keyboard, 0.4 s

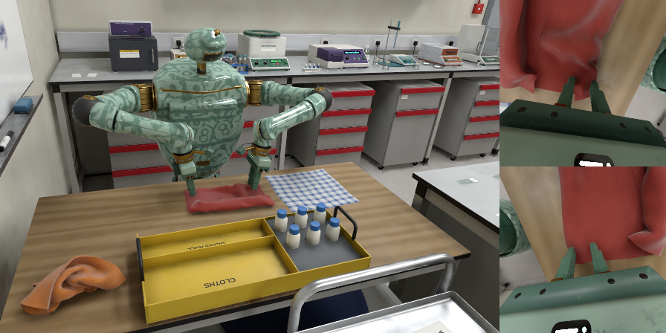R -170 647 1109, 16 99 7, 32 2 -95, 28. L 41 647 1167, -16 98 -7, -34 1 94, 29. Base. Camera 1462, 2 44 90, 100 -5 0

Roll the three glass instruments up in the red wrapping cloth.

R> d2 r1 s4 x10 L> d1 s4 x10
